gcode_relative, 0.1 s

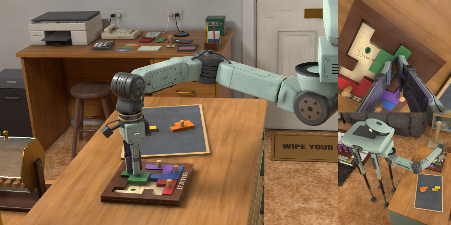R 728 214 49, 1 0 -100, 55 -84 0, 12. Base. Camera 290 1565 757, 22 -91 -36, -97 -21 -6

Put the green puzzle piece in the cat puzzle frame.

G91 G1 X0.2 Y-0.1 Z-0.7 A0.0 B0.0 C0.0 S0.3
